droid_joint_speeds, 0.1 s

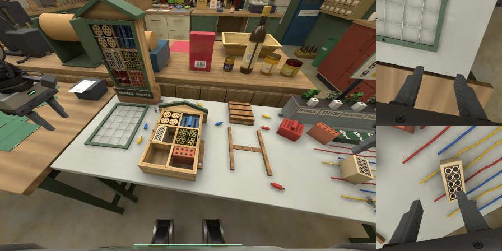R joints 101 103 -99 104 -92 92 32, 294 -530 114, 0 1 -100, -52 -85 -1, 50. L joints 118 79 -116 102 -84 91 -77, 396 422 152, 0 0 -100, -99 15 0, 45. Torso joints 392. Base. Head 0 49. Camera 118 0 443, 66 0 -75, 0 -100 0

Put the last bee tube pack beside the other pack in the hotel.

[-0.06, 0.09, -0.04, -0.16, 0.00, -0.15, -0.22, 0.54, 0.00, 0.00, 0.00, 0.00, 0.00, 0.00, 0.00, 0.59, 0.000, 0.000, 0.000, 0.00, 0.00, 0.00]
